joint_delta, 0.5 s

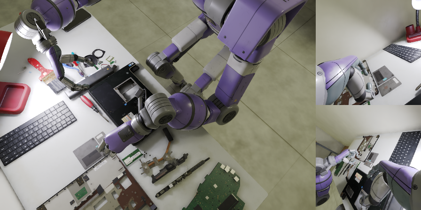R joints 83 41 -32 91 102 -87 33, 515 -108 149, -70 59 -40, 71 51 -49, 60, tips 15 10 124, 21 84 125, 4 84 125, -12 85 121. L joints 53 13 -13 123 9 -77 19, 587 119 78, 22 -15 -96, -97 6 -23, 13, tips 17 -27 106, 17 -67 108, 7 -44 74, -10 -40 66. Torso joints 102. Base. Camera 655 340 788, -35 -30 -89, -76 65 8

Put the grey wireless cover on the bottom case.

R474540509528537562694501t500500500i500500500m500501501r500500500 L545499456459502450552500t500500500i499500500m499500499r500500499 B500500500
